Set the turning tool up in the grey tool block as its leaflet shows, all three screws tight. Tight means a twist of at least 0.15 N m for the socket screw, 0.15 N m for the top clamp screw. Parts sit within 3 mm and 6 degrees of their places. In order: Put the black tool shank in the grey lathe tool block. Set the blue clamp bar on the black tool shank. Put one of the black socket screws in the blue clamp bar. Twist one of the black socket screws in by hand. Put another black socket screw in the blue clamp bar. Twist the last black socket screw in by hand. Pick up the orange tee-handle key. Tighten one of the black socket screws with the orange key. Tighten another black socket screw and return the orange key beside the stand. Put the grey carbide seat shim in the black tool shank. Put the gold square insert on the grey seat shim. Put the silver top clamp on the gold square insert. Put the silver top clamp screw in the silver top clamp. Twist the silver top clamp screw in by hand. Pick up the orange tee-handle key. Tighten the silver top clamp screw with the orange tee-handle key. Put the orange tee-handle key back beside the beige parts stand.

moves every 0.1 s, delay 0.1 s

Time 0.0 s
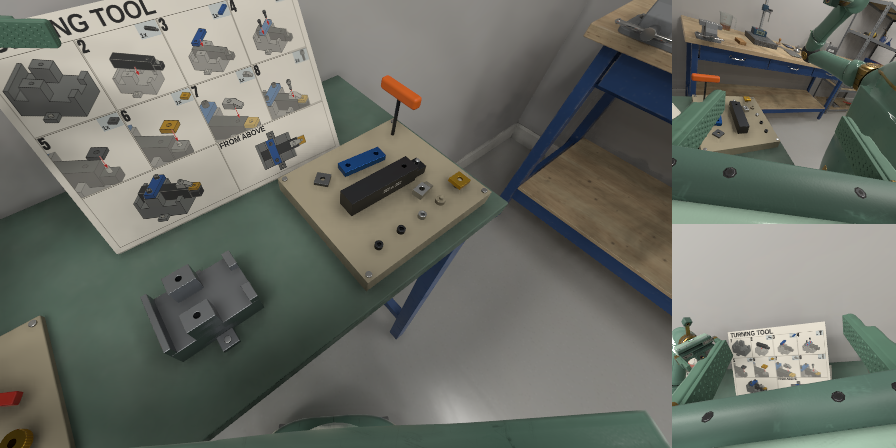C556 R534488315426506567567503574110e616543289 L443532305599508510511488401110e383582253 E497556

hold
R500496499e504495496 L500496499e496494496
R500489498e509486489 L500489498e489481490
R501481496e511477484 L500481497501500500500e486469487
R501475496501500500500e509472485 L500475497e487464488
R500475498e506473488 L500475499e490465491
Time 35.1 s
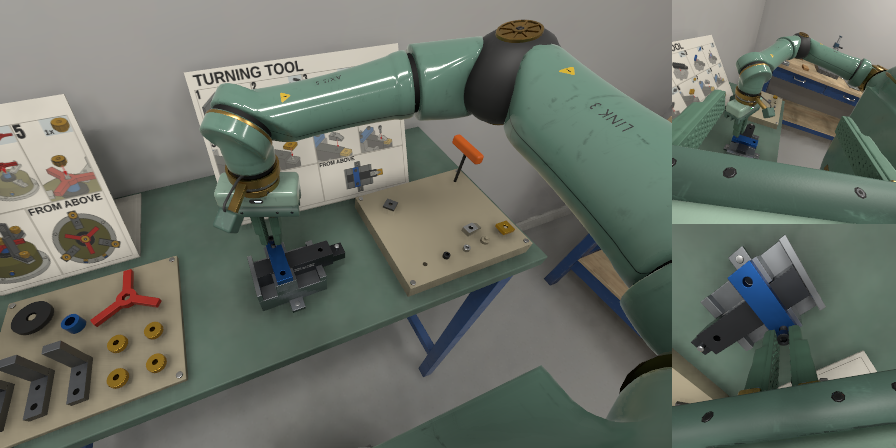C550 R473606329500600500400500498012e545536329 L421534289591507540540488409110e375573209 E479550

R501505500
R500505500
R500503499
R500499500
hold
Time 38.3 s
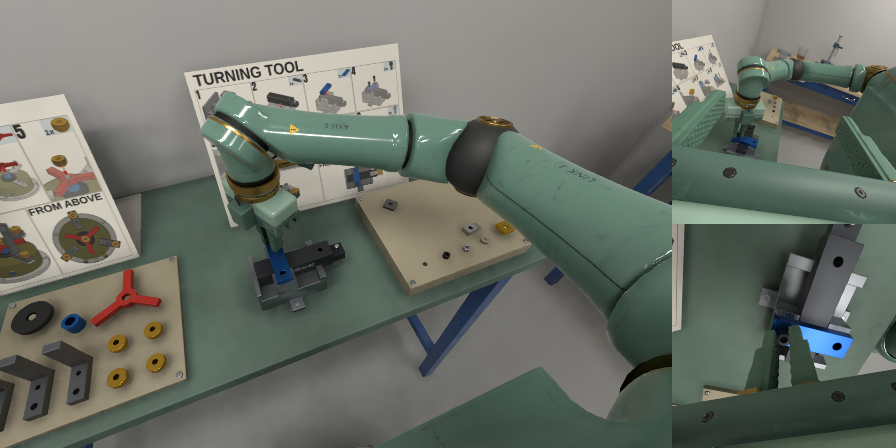C550 R473608329501600500570499429012e545560326 L421534289591507540540488409110e374573209 E479550

R500501501501554500500
R500500500501550500500
R500500500500531500500
hold
hold
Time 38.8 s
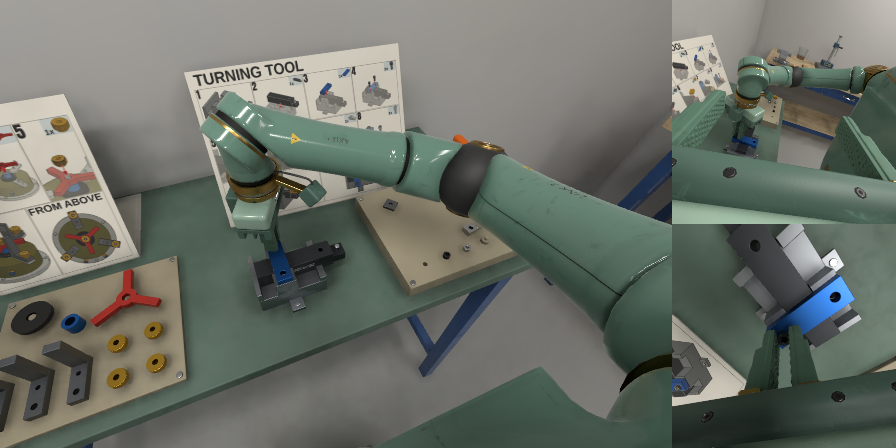C550 R473608329501600500490500400012e544566324 L421534289591507540540488409110e375573209 E479550

hold
R500499500
R500497500
hold
hold
hold
R500499499
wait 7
R500498500500476500510e504480508
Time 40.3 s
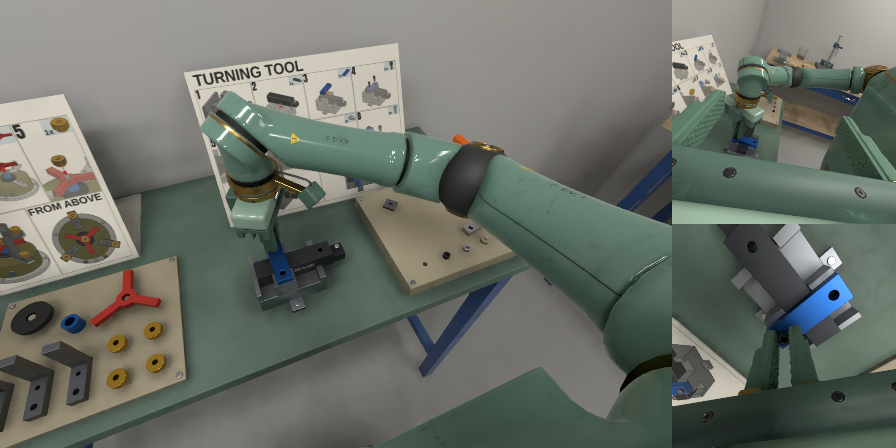C550 R473608329501600500489500401012e544566324 L421534289591507540540488409110e374573209 E479550

R500497500500451500500e506466512
R501497500500443500500
R501499500499442500500
R501500500499442500500
R500500500499442500500
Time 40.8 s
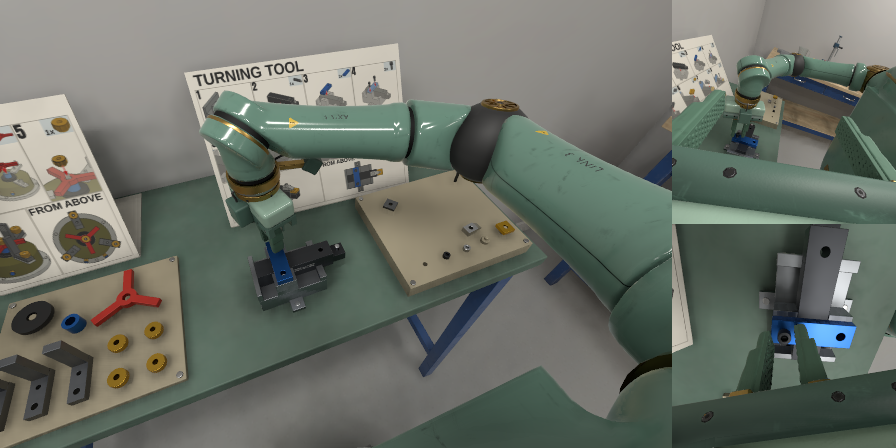C550 R473607329501600500564500423022e546555328 L420534289591507540540488409110e375573209 E479550

R500500500499442500500
R500499500499442501500
R501499500499442501500
R501499500500442500500
R500500499500443500500
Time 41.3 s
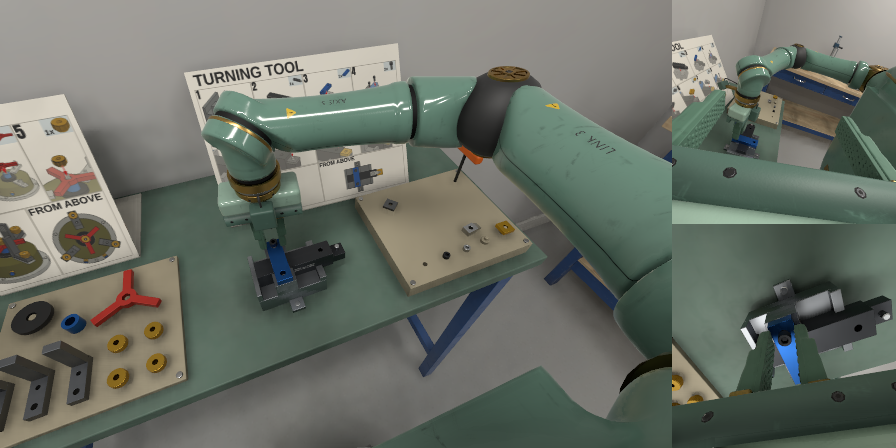C550 R473608330501600500594499534022e546547329 L420534289591507540540488409110e374573209 E479550

R500500499499442500500
R500499500499441500500
R500499500499442501500
R500500500499442501500
R501499500500442500500
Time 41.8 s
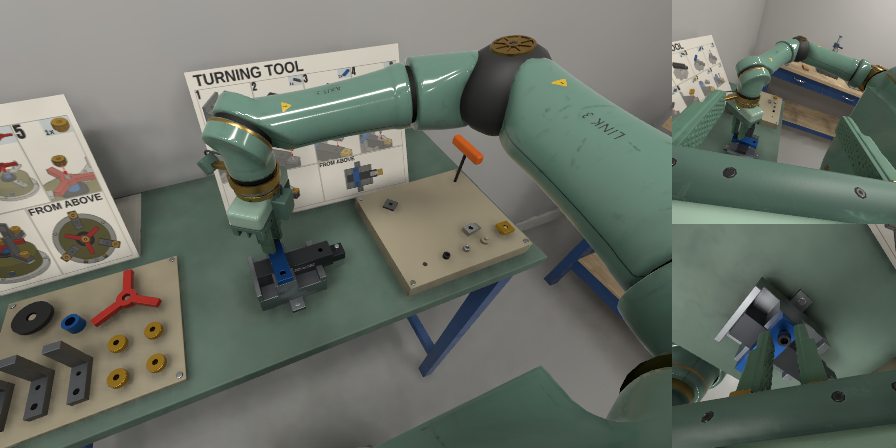C550 R473608329500600500513500599022e545540329 L421534289591507540540488409110e375573209 E479550

R501499500500442500500
R500500500499441500500
R500500500499442500500
R500499499499442500500
R500499499499442500500
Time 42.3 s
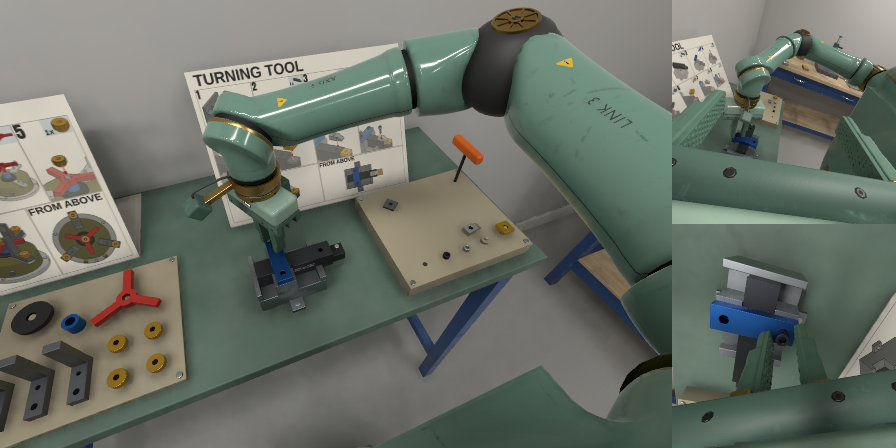C550 R473608330501600500417500556022e543534329 L421534289591507540540488409110e375573209 E479550

R501500500500441500500
R501500500500442501500
R501500499499446500500
R500499500499467500500
R500499500500488500500
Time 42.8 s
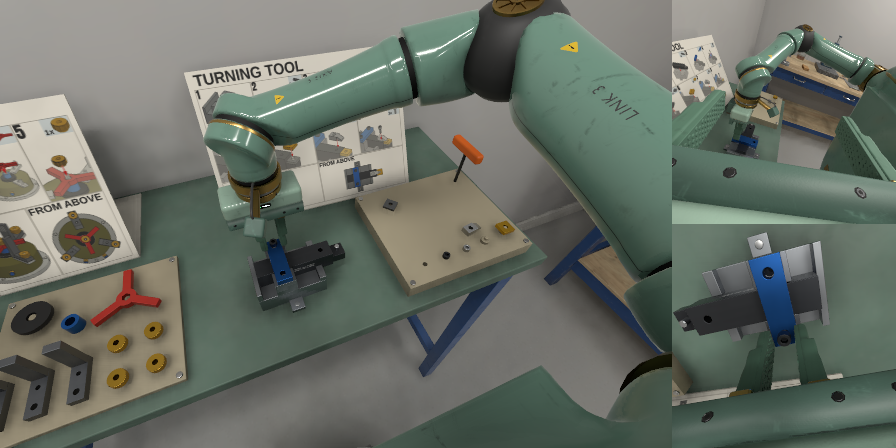C550 R473608329500600500407500464022e542529328 L420534289591507540540488409110e374573209 E479550

hold
hold
R500500500500522500478e502507501
R500500500500545500500
R500500500500553500500
